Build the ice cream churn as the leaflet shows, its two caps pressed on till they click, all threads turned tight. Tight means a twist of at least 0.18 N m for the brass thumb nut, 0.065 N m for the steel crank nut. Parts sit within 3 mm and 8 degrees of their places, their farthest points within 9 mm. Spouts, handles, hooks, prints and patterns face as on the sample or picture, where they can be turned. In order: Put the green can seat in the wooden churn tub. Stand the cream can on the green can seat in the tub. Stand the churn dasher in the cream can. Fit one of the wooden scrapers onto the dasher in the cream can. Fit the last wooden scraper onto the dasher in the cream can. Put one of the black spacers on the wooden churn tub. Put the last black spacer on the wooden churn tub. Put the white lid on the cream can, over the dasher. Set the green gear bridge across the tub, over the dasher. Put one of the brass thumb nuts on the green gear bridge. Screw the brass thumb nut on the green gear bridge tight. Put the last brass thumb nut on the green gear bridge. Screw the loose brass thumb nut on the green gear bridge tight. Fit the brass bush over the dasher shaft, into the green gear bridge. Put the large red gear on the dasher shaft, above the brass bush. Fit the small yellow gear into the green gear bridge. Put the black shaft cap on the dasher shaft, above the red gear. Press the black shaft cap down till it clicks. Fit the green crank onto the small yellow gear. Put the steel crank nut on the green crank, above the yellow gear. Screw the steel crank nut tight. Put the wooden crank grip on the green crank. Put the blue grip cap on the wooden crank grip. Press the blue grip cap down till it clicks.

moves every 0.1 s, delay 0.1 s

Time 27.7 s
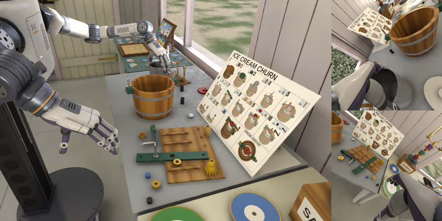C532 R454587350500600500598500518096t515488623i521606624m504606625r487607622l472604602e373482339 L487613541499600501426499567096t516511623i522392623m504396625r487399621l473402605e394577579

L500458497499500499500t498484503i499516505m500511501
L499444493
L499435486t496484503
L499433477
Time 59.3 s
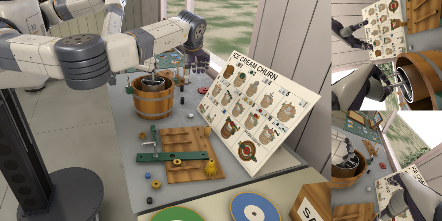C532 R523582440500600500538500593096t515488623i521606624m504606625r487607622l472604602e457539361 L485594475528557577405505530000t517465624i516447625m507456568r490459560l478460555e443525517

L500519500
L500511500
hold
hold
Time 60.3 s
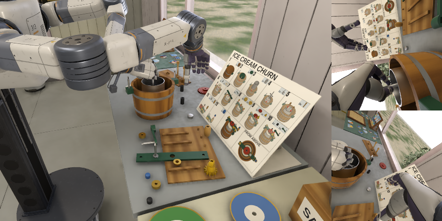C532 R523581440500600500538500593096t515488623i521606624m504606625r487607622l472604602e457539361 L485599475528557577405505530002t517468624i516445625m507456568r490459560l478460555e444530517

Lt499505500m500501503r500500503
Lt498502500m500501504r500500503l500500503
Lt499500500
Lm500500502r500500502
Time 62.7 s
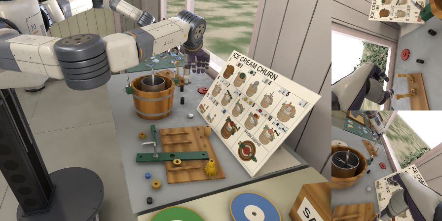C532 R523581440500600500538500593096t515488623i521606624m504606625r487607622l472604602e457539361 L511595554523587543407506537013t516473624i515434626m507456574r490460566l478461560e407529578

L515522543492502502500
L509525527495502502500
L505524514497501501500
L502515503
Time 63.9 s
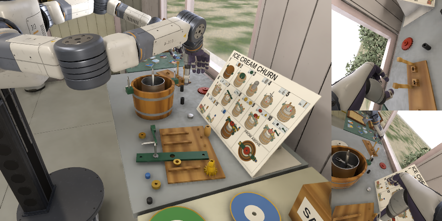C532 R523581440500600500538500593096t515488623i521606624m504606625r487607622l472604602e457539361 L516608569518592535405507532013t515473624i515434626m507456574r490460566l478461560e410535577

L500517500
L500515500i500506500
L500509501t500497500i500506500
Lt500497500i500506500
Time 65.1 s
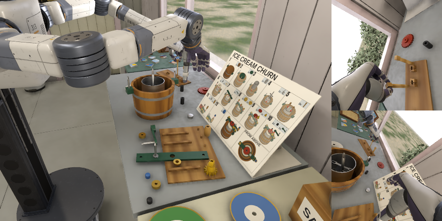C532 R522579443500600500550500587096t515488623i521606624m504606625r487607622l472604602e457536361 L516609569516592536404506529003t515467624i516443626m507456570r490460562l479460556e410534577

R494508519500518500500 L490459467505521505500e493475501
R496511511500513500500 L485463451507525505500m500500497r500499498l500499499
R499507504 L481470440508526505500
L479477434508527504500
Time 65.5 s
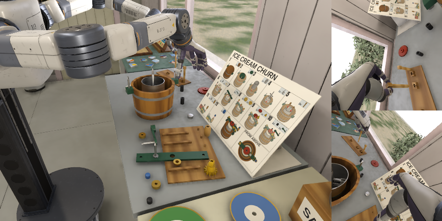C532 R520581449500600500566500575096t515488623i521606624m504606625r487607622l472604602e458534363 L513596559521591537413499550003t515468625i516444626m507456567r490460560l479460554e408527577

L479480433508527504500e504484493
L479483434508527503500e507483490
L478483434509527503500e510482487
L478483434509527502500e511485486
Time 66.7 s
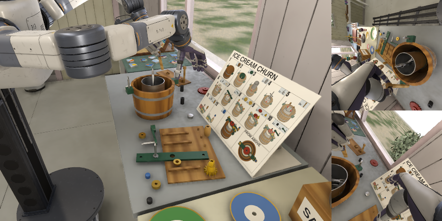C532 R520581449500600500567500574096t515488623i521606624m504606625r487607622l472604602e458534363 L488574481559577525503467594003t515468625i516444626m507456566r491459559l479459554e422508556

L486520461505520496500e517506481
L493531479503514498500e514513489
R500500501500501500500 L497533491501507499500
R500500501 L499524498
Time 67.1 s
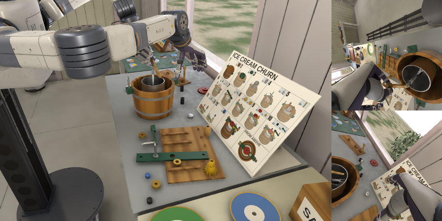C532 R520581449500600500567500574096t515488623i521606624m504606625r487607622l472604602e458534363 L484579467567573516522461589003t515468625i516444626m507456566r491459559l479459554e426510551

L499512501
L500503500
L500500500
hold
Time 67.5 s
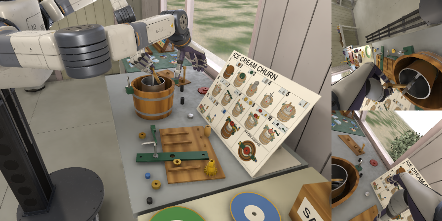C532 R519581449500600500568500574096t515488623i521606624m504606625r487607622l472604602e458534363 L484585466567572514524460589003t515468625i516444626m507456566r491459559l479459554e428513550

L501501500
L504504499501499500500
L506508498502498499500
L505510498502498499500
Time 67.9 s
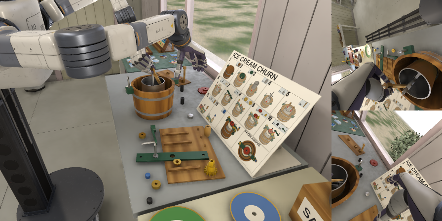C532 R519581449500600500568500574096t515488623i521606624m504606625r487607622l472604602e458534363 L484586466567572515523460589003t515468625i516444626m507456566r491459559l479459554e428513550

L502509499t502492498i501506498r499499499l500500499
L499506499
hold
L498500500498500502500
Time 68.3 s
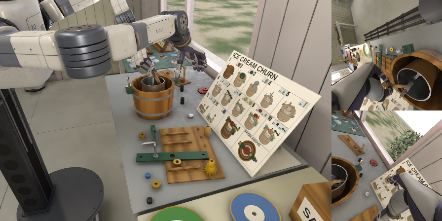C532 R520581449500600500568500574096t515488623i521606624m504606625r487607622l472604602e458534363 L485589466568572517521459588003t515467625i516443626m507456566r490458558l478459553e430514548

L500497503496501504500
L505495508492502508500
L509494512488502512500
L513494515485502514500
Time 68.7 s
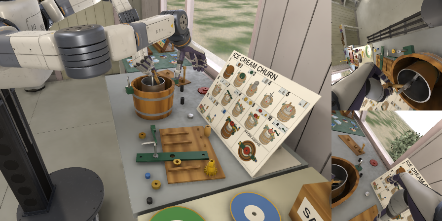C532 R519581449500600500568500574096t515488623i521606624m504606625r487607622l472604602e458534363 L486588467561579509526469591003t515467625i516443626m507456566r490458558l478459553e428519553

L515495517483502516500
L516497516484502515500
L516499515485502515500e499532509
L512501511488501511500
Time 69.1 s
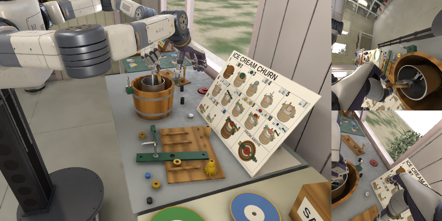C532 R520581449500600500568500574096t515488623i521606624m504606625r487607622l472604602e458534363 L491587473544589490532494594003t515467625i516443626m507456566r490458558l478459553e427533560

L509502509491500508500
L504502505
hold
hold
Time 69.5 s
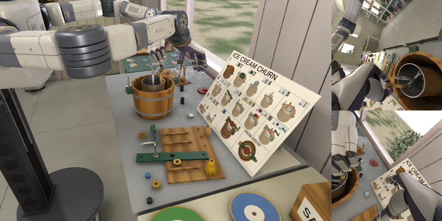C532 R520581449500600500568500574096t515488623i521606624m504606625r487607622l472604602e458534363 L493588475537591483533504594003t515467625i516443626m507456566r490458558l478459553e427537560

hold
L500504501499500501500
L501508502498500501500
L501515502
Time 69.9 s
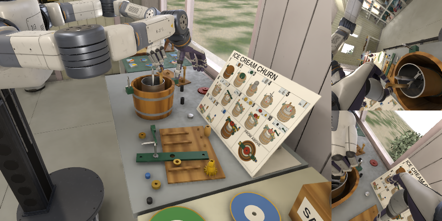C532 R519581449500600500568500574096t515488623i521606624m504606625r487607622l472604602e458534363 L493588475537591482533505594003t515467625i516443626m507456566r490458558l478459553e427537560

L500520500
L500525499
L500528499e502512498
L500525500
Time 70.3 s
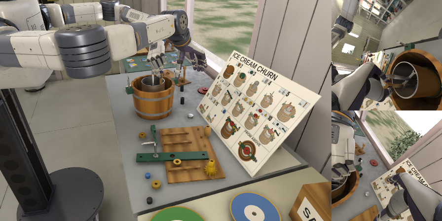C532 R519581449500600500568500574096t515488623i521606624m504606625r487607622l472604602e458534363 L493598475536591481533506594003t515467625i516443626m507456566r490458558l478459553e428544560

L500520500
L500511500499500500500
L500506500
L500502500501500500500
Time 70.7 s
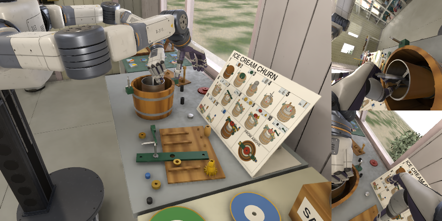C532 R519581449500600500568500574096t515488623i521606624m504606625r487607622l472604602e458535363 L493603475536591481533507594003t516467624i516443626m507456566r490458558l478459553e428546560

L500501499503500499500
L500500498504500499500
L500500498504500499500
L500500499501500500500
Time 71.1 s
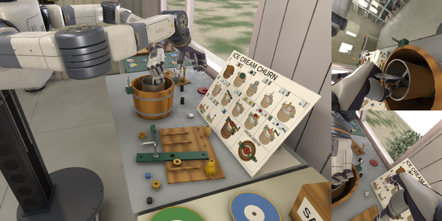C532 R519581449500600500568500574096t515488623i521606624m504606625r487607622l472604602e458535363 L493603475537592485532502595003t516467625i516443626m507456566r490458558l478459553e428545559

L500500501498500501500
L500501502495500501500
L501501503495500501500
L500501501498501500500
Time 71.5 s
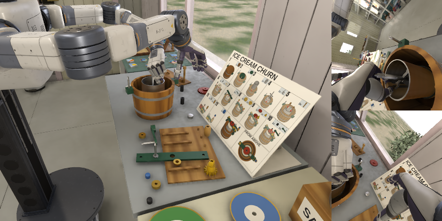C532 R519581449500600500568500574096t515488623i521606624m504606625r487607622l472604602e458535363 L493604475536591481532507594003t516467624i516443626m507456566r490458558l478459553e428547560

L500500499503500500500
L500500497506500499500
L500500497506500499500
L500500499502500499500
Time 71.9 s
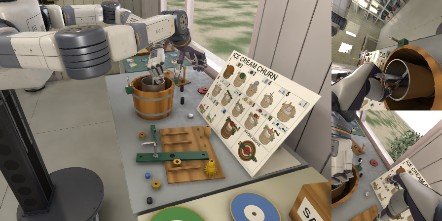C532 R520581449500600500568500574096t515488623i521606624m504606625r487607622l472604602e458535363 L493604475537592485533502594002t516467624i516443626m507456566r490458558l478459553e429545559

L500500502497500500500
L500500503494500501500
L501501503494500502500t500493498
L500501501498500501500
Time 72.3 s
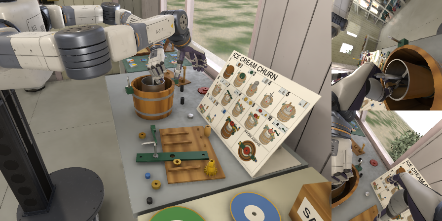C532 R519581449500600500568500574096t515488623i521606624m504606625r487607622l472604602e458535363 L493604475537591482533506594002t516467624i516443626m507456566r490458558l478459553e428546560

L500502499502500500500e501494498
Re500498500 L500501498503500499500
hold
L500502500
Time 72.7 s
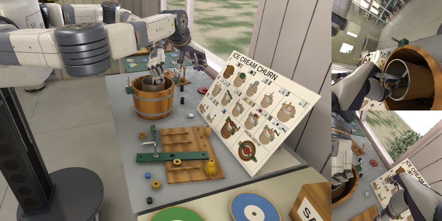C532 R519582449500600500568500574096t515488623i521606624m504606625r487607622l472604602e458534363 L493604475537591483533505594002t515467624i516443626m507456566r490458558l478459553e428547559

hold
hold
R503494490500494500500 L500502500500502500500t500495498
R507489479500488500500 L500503500500504500500t500496499i501505499e501500498
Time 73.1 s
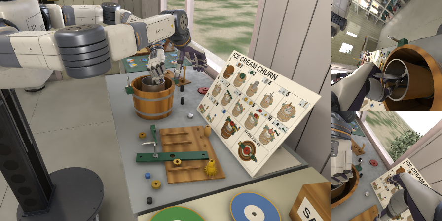C532 R520581449500600500566500575096t515488623i521606624m504606625r487607622l472604602e457534363 L493604475537591482533505594002t516467624i516443626m507456566r490458558l478459553e428547559

R513490463500482500500 Lt500498500i500502500
R514497456500479500500 L501502499t500501500i500499500
R513507459500480500500 Lt500503500i500497499
R510511471501484500500 Lt500505500i500496499
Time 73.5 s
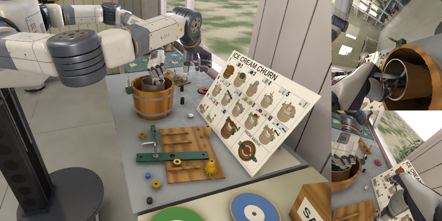C532 R524579436500600500548500587096t515488623i521606624m504606625r487607622l472604602e456536358 L493605475536591481536505593004t516468624i516441626m507456566r490458558l478459553e428547559

R506510485500490500500
L500498501
L500487501t498504500
L500475501500499500500t498508500i499494500m500500502r500500502l500500502
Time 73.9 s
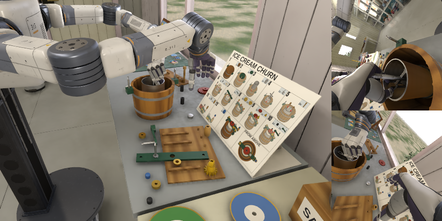C532 R526581430500600500538500593096t515488623i521606624m504606625r487607622l472604602e455540357 L493604475536591481536505593008t517470624i516438626m507456566r490458558l478459553e428546559

L501468501500493500500t497508500i499495500m500502504r500502503l501502503
L502468503500485500500t496508501m500502504r501503504l501502503e493473509
L505468512500476500500t499499500m500501504r500502503l501501503e487463513
L510468522500468500500t501496500r500500502
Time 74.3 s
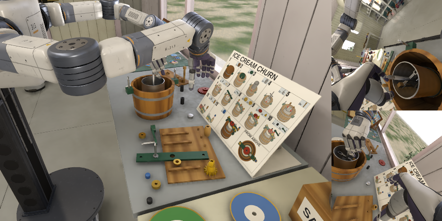C532 R526581430500600500538500593096t515488623i521606624m504606625r487607622l472604602e455540357 L494592476539591488520505598017t514478625i515433626m507458570r490461562l479461557e426536562

L514476533499464500500i500501500m499500502r500500502l500500502
L518485539499462500500m499500502r500500502l500500502
L520496544499461501500t500499500m500499502r500500502e485456501
R500501500 L521502545500461501500r500499501e490455493
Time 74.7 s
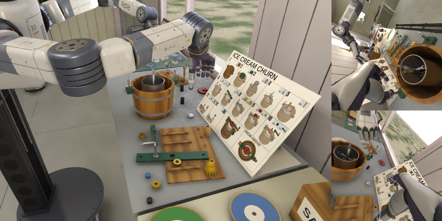C532 R526581430500600500538500593096t515488623i521606624m504606625r487607622l472604602e455541357 L501585491540591507472505596013t515473624i515433626m506458573r490461565l479461559e419521566

L520506543500462500500m500499501r500499501e495470493
L519508541500463500500m500499501e499497500
L520510541499463500500e502511503
L522511544499462500500
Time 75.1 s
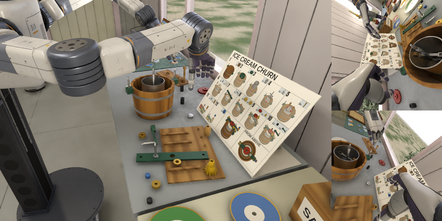C532 R525582430500600500538500593096t515488623i521606624m504606625r487607622l472604602e455541357 L508588508532592524431505572013t515473624i515433626m507457574r490460566l479461559e418516565

L523511546500461500500
L523510545500460499500
L522511544501460499500e516509486
L522511545500461500500e519509482
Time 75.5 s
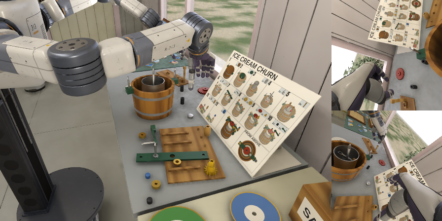C532 R525581430500600500538500593096t515488623i521606624m504606625r487607622l472604602e455541357 L515591523519592535406506535013t515473624i515434626m507456574r490460566l479461559e420519564

L523513546500461500500e523512477
L523515545500460500500e523517475
L519520539501463500500e525520471
L516524533500466500500
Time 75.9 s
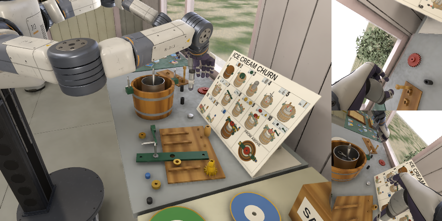C532 R526582430500600500538500593096t515488623i521606624m504606625r487607622l472604602e455541357 L523597542498592539402506479013t515473624i515434626m507456574r490460566l479461559e430525554

L511527522500473500500
L506526511500482500500
L502518503501491500500
hold
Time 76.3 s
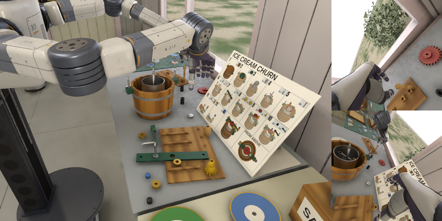C532 R526582430500600500538500593096t515488623i521606624m504606625r487607622l472604602e455541357 L526606548487592537412506454013t515473624i515434626m507456574r490460566l479461559e436534545

hold
hold
hold
L500505500500498501500
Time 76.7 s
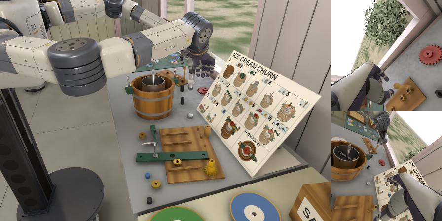C532 R525581430500600500538500593096t515488623i521606624m504606625r487607622l472604602e455541357 L526606548487592538412507453013t515473624i515434626m507456574r490460566l479461559e436534545

L500510501499497501500
L499515501
L500517501t500495500i500506500
L500517500
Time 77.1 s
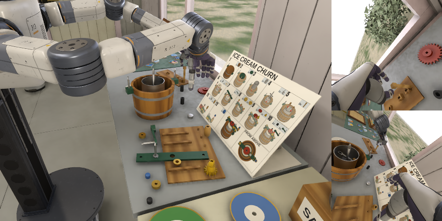C532 R526582430500600500538500593096t515488623i521606624m504606625r487607622l472604602e455541357 L526611549485592536413506451012t515472624i515435626m507456574r490460566l479461559e437538544

L500515500t500495500i501506500
L500509499t500496500i501506500
Lt500496500i501506500
Lt500496500i501507500
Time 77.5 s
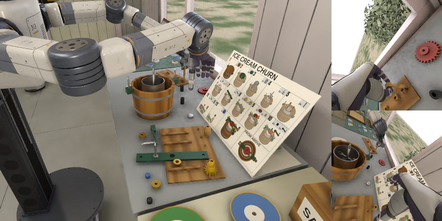C532 R526581430500600500538500593096t515488623i521606624m504606625r487607622l472604602e455541357 L526615548485592537413506451003t515467625i516442626m507456574r490460566l479461559e438540543

Lt500497499i500505498
Lt501494498i501507497m500500497r500500497l500499498
R499494500500502500500 L500496501l501500497
R497482501500506500500 L500486501t501489498i501508498m500500497r500500497l501500497
